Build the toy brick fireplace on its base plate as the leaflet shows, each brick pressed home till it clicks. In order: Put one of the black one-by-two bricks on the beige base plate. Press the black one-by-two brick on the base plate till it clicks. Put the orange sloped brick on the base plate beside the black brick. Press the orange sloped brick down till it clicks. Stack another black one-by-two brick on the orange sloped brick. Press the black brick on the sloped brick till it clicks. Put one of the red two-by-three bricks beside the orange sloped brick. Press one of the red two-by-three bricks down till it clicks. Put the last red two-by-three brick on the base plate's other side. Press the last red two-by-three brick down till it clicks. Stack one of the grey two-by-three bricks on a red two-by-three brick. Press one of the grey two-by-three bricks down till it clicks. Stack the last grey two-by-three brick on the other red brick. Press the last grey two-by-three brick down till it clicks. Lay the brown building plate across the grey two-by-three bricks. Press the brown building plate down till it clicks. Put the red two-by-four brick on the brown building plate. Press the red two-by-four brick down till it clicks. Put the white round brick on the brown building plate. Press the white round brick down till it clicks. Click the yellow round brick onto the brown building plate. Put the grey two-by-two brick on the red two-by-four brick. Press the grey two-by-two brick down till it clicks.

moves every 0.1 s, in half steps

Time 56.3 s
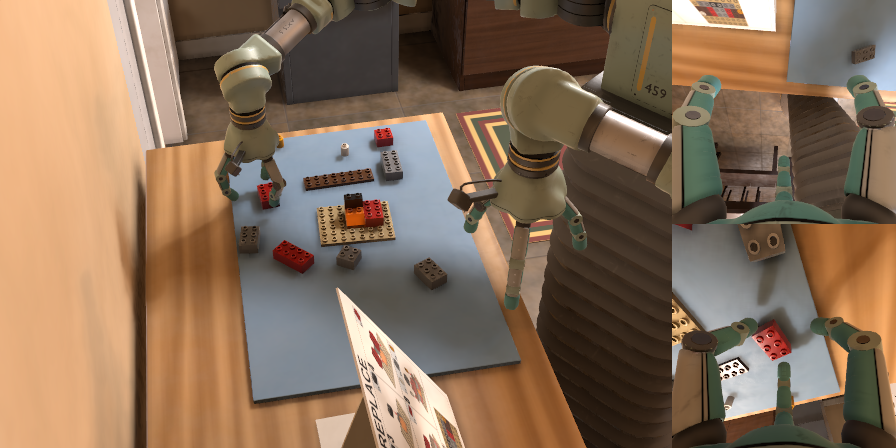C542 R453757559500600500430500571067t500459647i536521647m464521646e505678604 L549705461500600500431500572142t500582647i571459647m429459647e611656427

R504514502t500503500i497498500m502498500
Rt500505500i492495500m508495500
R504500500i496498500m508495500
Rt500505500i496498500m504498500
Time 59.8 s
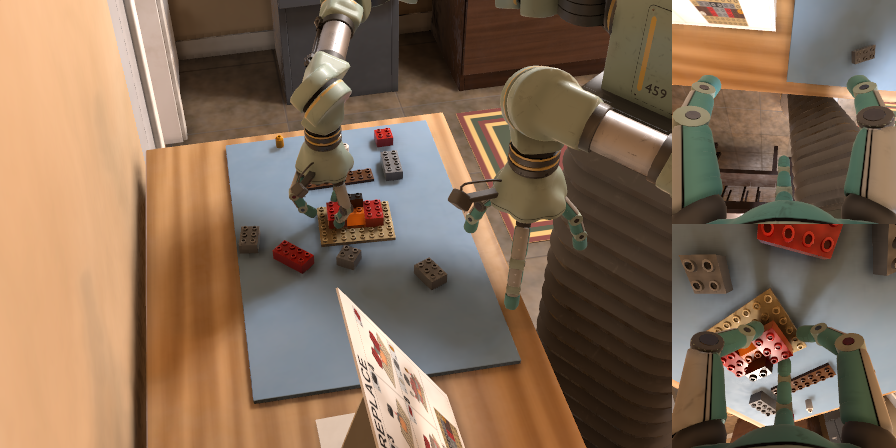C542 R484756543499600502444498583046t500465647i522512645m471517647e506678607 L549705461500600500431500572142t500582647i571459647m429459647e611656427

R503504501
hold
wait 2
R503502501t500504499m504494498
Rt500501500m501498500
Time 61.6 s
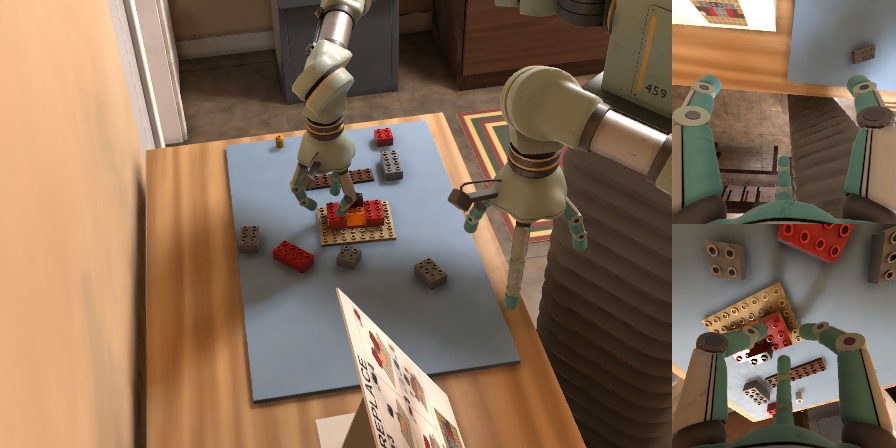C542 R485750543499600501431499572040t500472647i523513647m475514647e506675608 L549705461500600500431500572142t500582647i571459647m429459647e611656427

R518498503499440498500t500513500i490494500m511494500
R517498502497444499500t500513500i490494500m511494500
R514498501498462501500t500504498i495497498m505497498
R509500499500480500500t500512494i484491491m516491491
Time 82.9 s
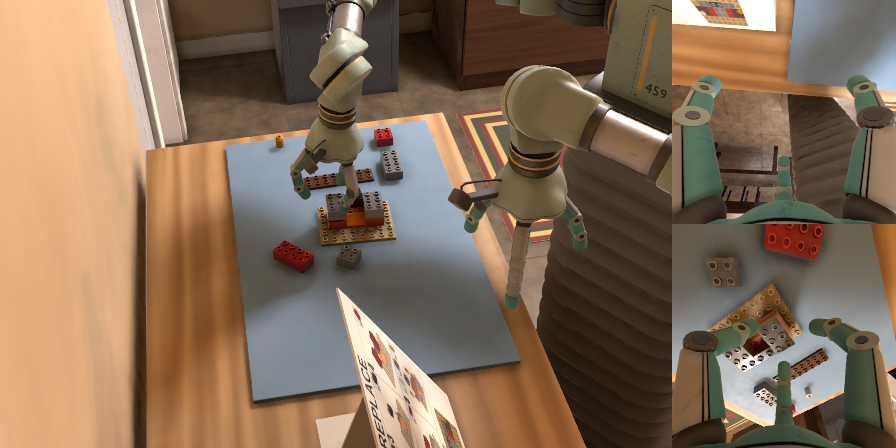C542 R486746543491600499446496584065t500459647i535520647m465521646e508676611 L549705461500600500431500572142t500582647i571459647m429459647e611656427

R516496500500520479500t500512500i490494500m510494500
R510502501500522488500t500512500i490494500
R505504501501518497500t500512500i490494500m510494500
R504502500t500512500i489494500m510494500
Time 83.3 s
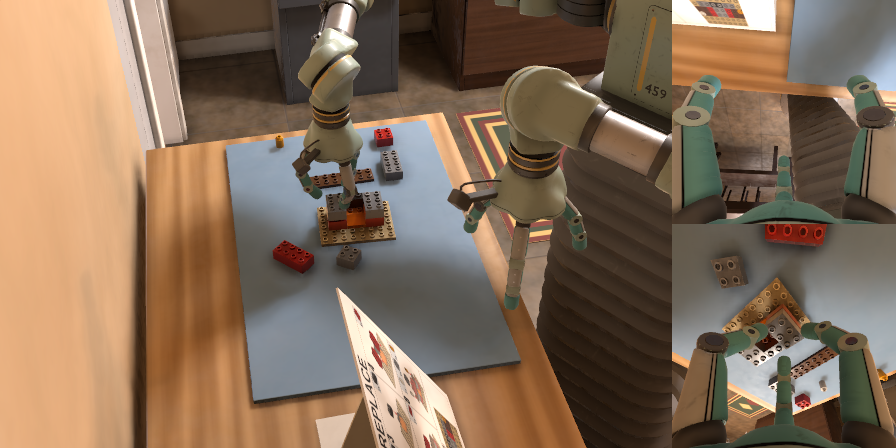C542 R488746543500600500456500590042t500472647i525515647m474515646e507676610 L549705461500600500431500572142t500582647i571459647m429459647e611656427

Rt500512500i489494500m510494500
Rt500513500i489494500m510494500
R503498501t500506500i495497500m510494500
Rt500505500i495497500m504497500
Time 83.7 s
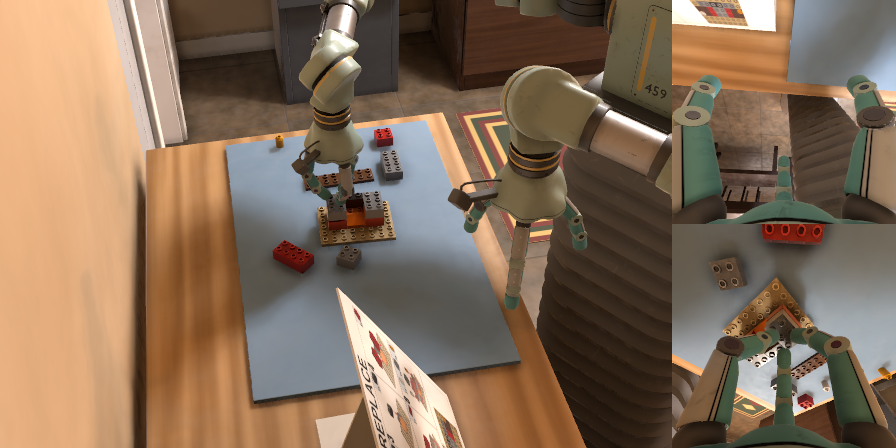C542 R488746543500600500458500591015t500486647i514508647m485509647e507676610 L549705461500600500431500572142t500582647i571459647m429459647e611656427

Ri496497500m505497500
Rt500507497i492495496m506496496
R503500501t500506500i495497500m505497500
R502504499i496498500m504498500
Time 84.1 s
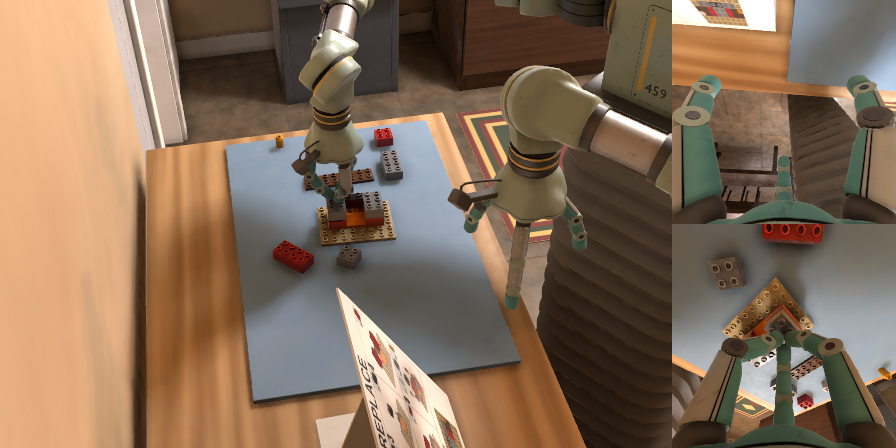C542 R488746543500600500458500591002t500492646i508504645m492505645e507676610 L549705461500600500431500572142t500582647i571459647m429459647e611656427

R502510499t500503501i498499501
R502514499t500504500i496497500m504498500
R503518501t500504498i496497498m503498498
R503526501t500505497i495497497m505497497
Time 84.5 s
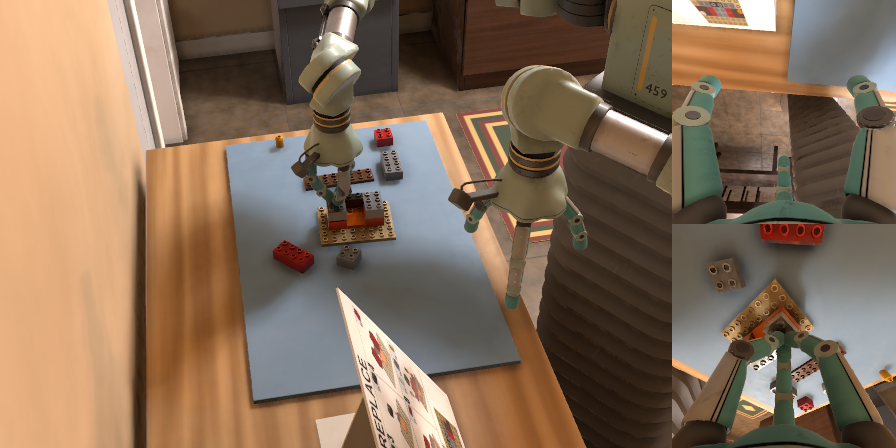C542 R488747543499600500458500591000t500493648i506504647m493504647e507677610 L549705461500600500431500572142t500582647i571459647m429459647e611656427

R504534502t500506497i495496497
R504536502
R505536501i496497499m505498499
hold
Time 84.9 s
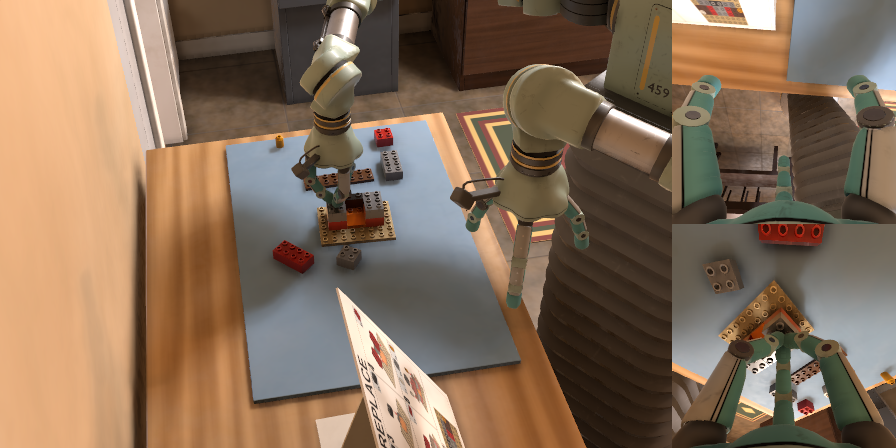C542 R488749543498600499458500591000t500493647i505504645m493503645e507678610 L550705461500600500431500572142t500582647i571459647m429459647e610656428

hold
Rt500505497m504498499
hold
R505534501i497498499
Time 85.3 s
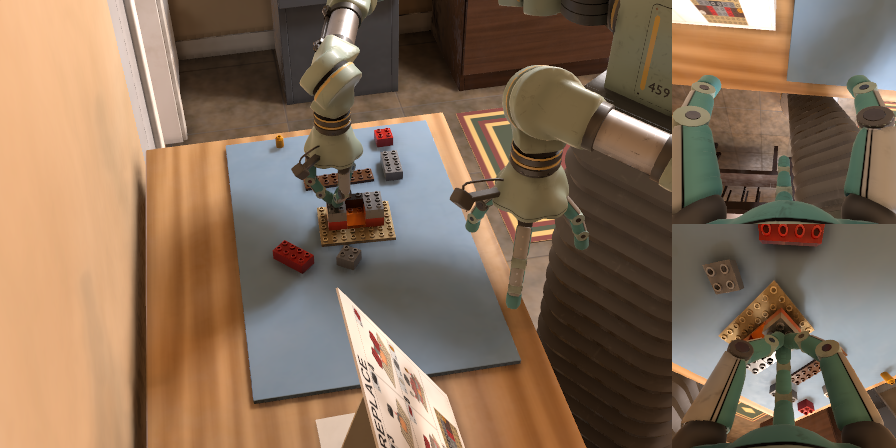C542 R488749543498600499458500591000t500493647i505504645m493503645e507678610 L550705461500600500431500572142t500582647i571459647m429459647e610656428

R505524501t500504498
R506510503
R506488503m503498500
R506468503
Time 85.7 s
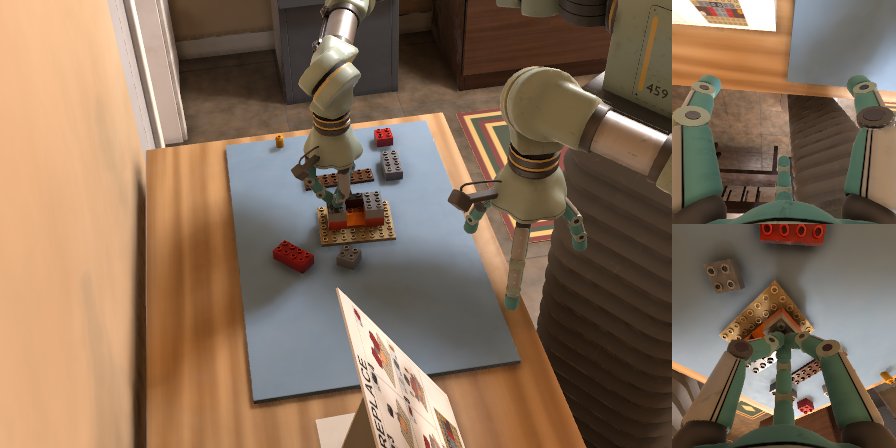C542 R488748543500600500458500591000t500493647i506505646m493504646e507678610 L549705461500600500431500572142t500582647i571459647m429459647e610656428

R506454503i497497499
R505452501t500504498
R507466500
R504482500
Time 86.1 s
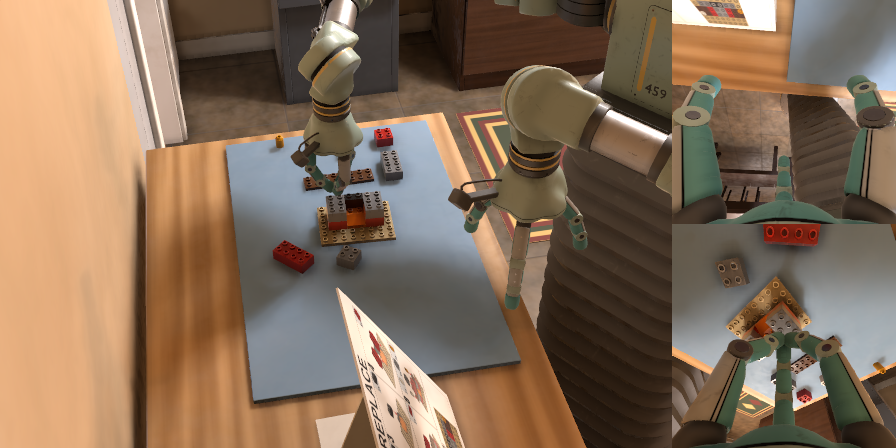C542 R488742543500600500458500591000t500493647i506504646m493504646e507675611 L549705461500600500431500572142t500582647i571459647m429459647e611656427

hold
hold
hold
Rt500503498
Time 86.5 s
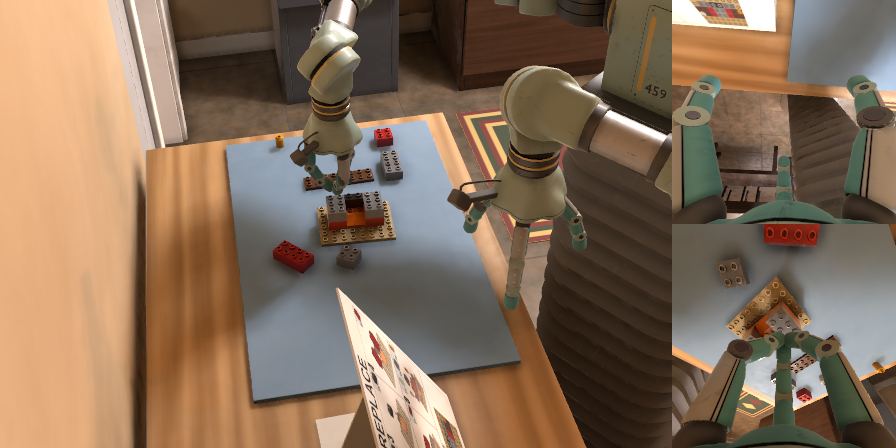C542 R488742543500600500458500591000t500493647i506504646m493504646e507675611 L549705461500600500431500572142t500582647i571459647m429459647e611656427

Rt500492503i506503503m494503503
Rt500470508i524513508m478512507
Rt500441504i550528505m450528505
Rt500437497i554531499m447530500
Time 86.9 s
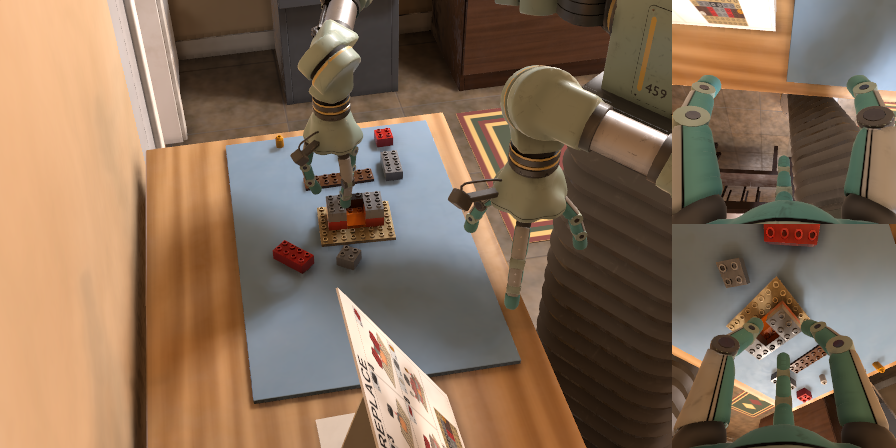C542 R488742543500600500458500591074t500451655i538522654m462521654e507675611 L549705461500600500431500572142t500582647i571459647m429459647e611656427

Rt500456493i543525494
Rt500480494i525514493m476515493
Rt500492497
hold
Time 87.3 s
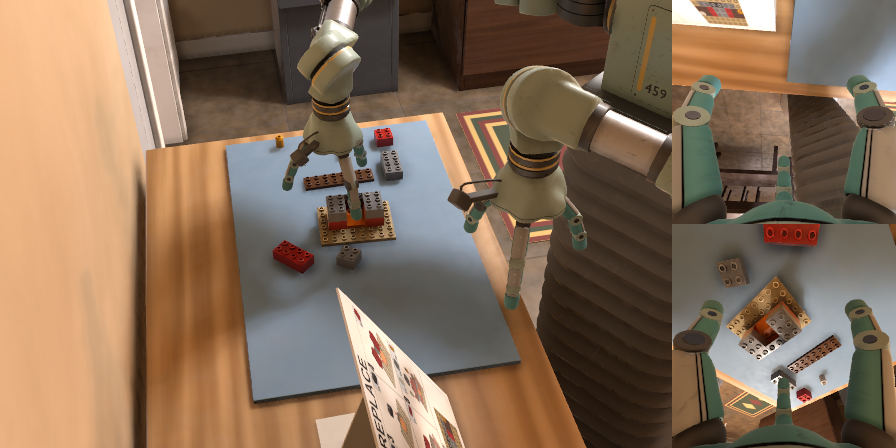C542 R488742543500600500458500591142t500419647i571541647m430540648e507675611 L549705461500600500431500572142t500582647i571459647m429459647e611656427

Ri501501499
hold
R504496502t500505500i496498500m504498500
R503494517500504500500t500513500i490494500m510494500
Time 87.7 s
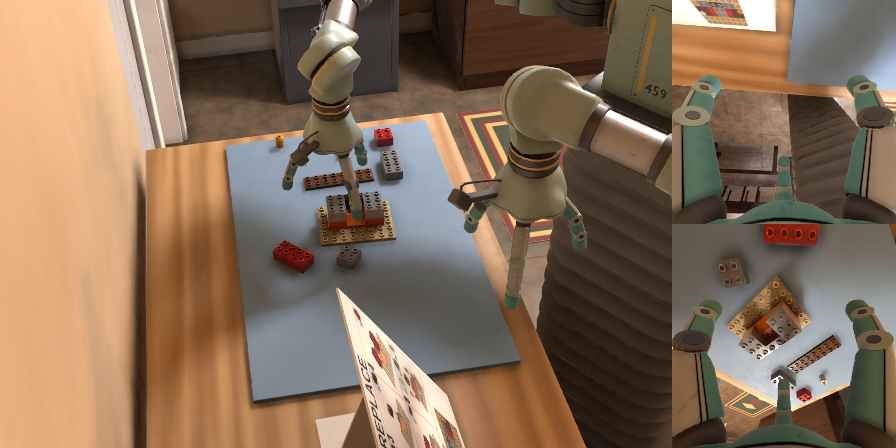C542 R488742543500600500458500591142t500421647i569540647m431539647e507675611 L549705461500600500431500572142t500582647i571459647m429459647e611656427

R505490536500508500500
R505484569500518500500t500509499i491495499m509495499
R508478597500524500500t500506499i492495499m509495499
R506474619500530500500t500505500i491495500m509495500
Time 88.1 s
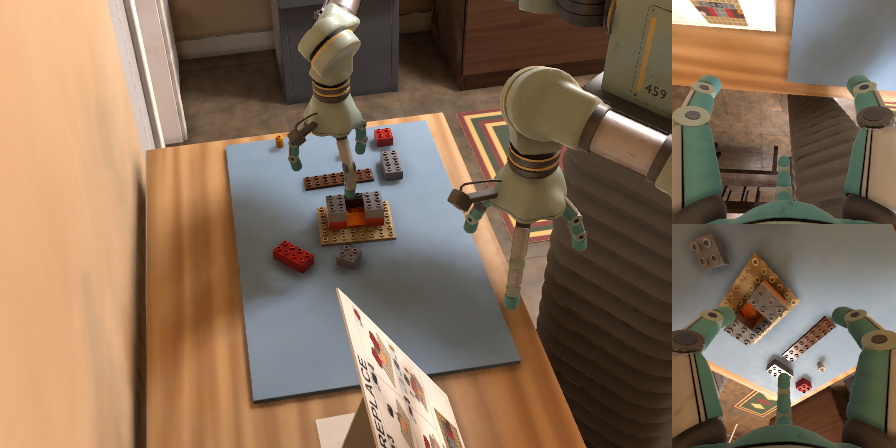C542 R488739555500600500467500595114t500434646i556532647m444532647e511674619 L549705461500600500431500572142t500582647i571459647m429459647e611656427

R508478622500530500500t500505500i490494500m510494500
R506504603500526500500t500506500i490494500m511494500
R505534573500518500500t500508500i490494500m510495500
R503564542500510500500t500508500i490494500m510494500
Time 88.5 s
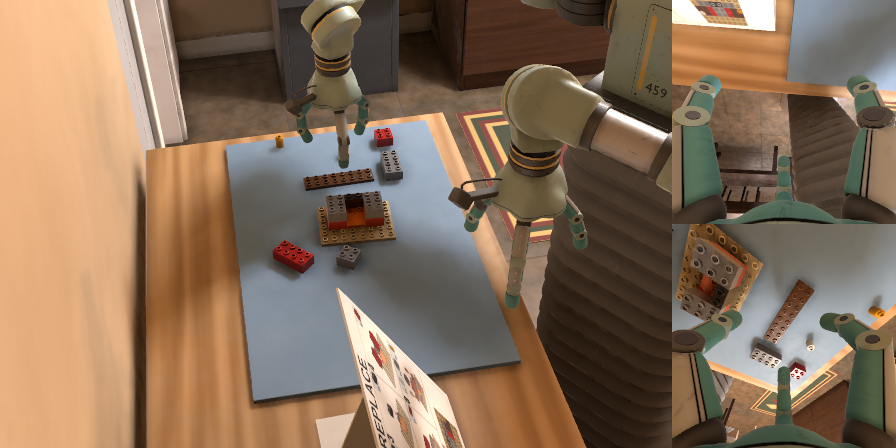C542 R489741572500600499481501598091t500442646i545526647m456526647e521673634 L549705461500600500431500572142t500582647i571459647m429459647e611656427

R503576521502506499500t500508500i490494497m510494496
R503574510t500508500i490494493m510494493
R502558503t500509500i496498497m505497496
R504534502t500510498i497498496m503499496
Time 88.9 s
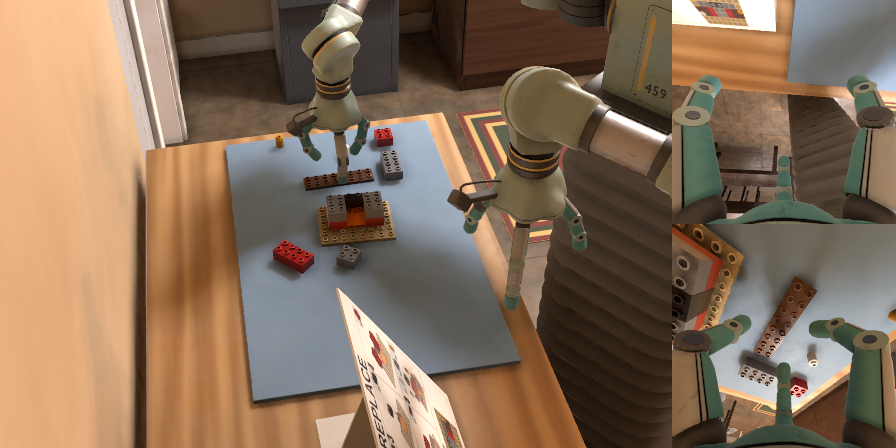C542 R489754574501600500483500599068t500452646i535520642m466519641e521675634 L549705461500600500431500572142t500582647i571459647m429459647e611656427

R503514501499500503500t500512493
Rt500506500i490495496m509495496
Rt500502499i499500499m500500499
Rt500501497
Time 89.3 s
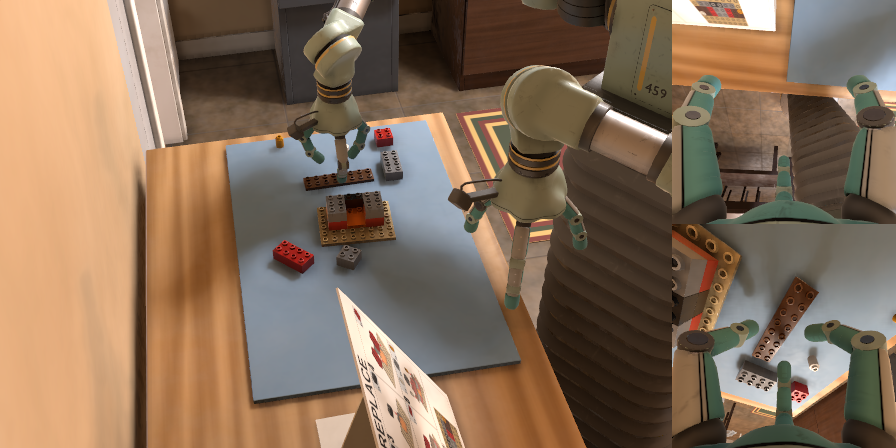C542 R489755574500600500483500599056t500460644i530517639m470517639e521675634 L549705461500600500431500572142t500582647i571459647m429459647e611656427

Rm496502501
hold
hold
R503510501
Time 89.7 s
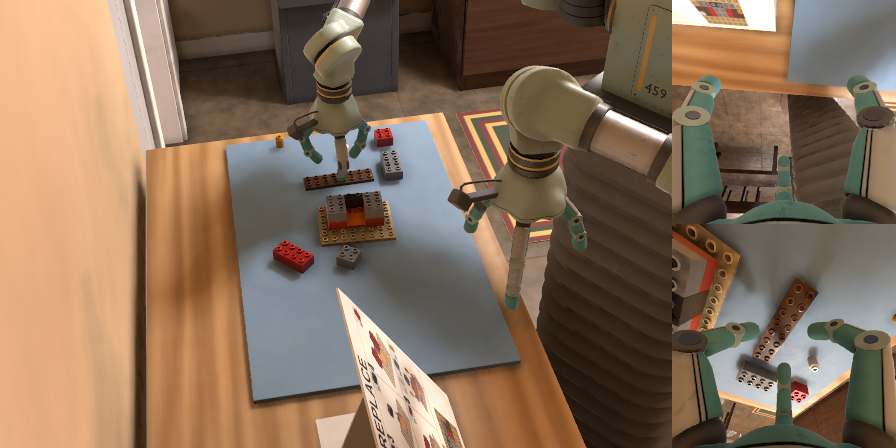C542 R489755574500600500483500599059t500462639i532519640m467519639e521675634 L549705461500600500431500572142t500582647i571459647m429459647e611656427

R503524501
R501536502
R501536502t500502498i498499497m502499497
R500526500t500503499i498499500m502499500
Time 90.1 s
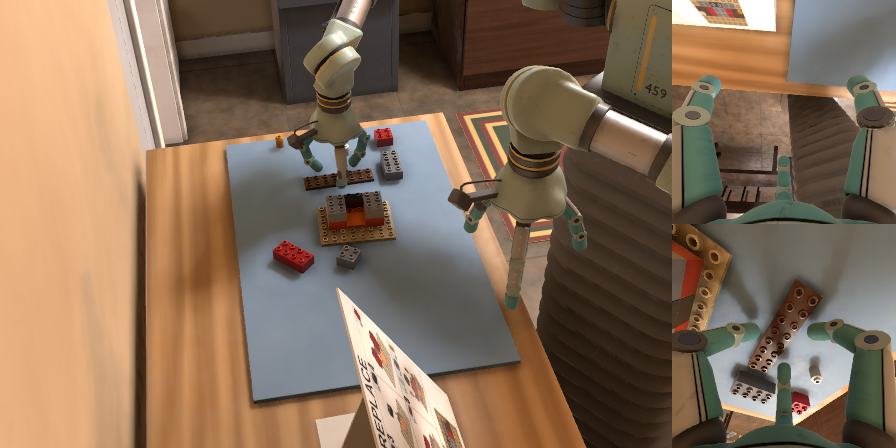C542 R488761574500600500483500599057t500463638i531518638m469518638e520677633 L549705461500600500431500572142t500582647i571459647m429459647e611656427

R503518501t500504499i496498499m504497499
R503510501t500503497i498499496m502499496
R504506500t500502499i499499499m501499499
R503504501i498498499m503499499
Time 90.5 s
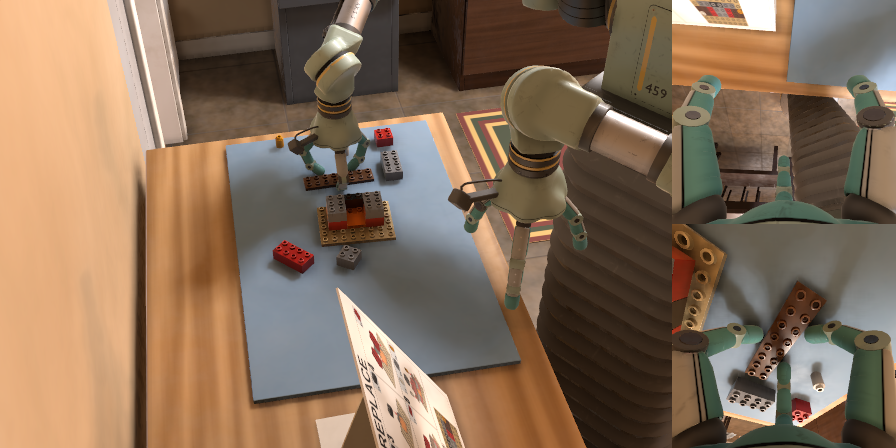C542 R488763574499600500483500599051t500466636i529517636m471517636e520677632 L549705461500600500431500572142t500582647i571459647m429459647e611656427

R503502501t500501500i497498499m503498499
Rt500501500
Ri498499498m502499498
Rt500502499i499499498m502499498
